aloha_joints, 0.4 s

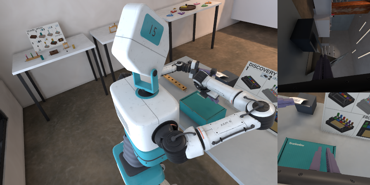R joints 101 17 -93 111 -112 85 89, 488 2 140, 53 6 -85, 11 -99 -1, 16. L joints 48 42 -42 60 -42 47 13, 696 222 123, 61 -79 -11, 18 0 98, 0. Torso joints 342. Base. Camera -169 -557 875, 27 74 -61, 89 -43 -14
[0.845, 0.731, -0.728, 1.053, -0.734, 0.814, 0.223, 0.00, 1.769, 0.305, -1.627, 1.932, -1.954, 1.478, 1.551, 0.12, 0.342, 0.000, 0.000, 0.000]

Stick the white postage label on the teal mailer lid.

[0.865, 0.821, -0.730, 1.155, -0.732, 0.809, 0.315, 0.00, 1.769, 0.304, -1.627, 1.932, -1.954, 1.479, 1.551, 0.12, 0.342, 0.000, 0.000, 0.000]
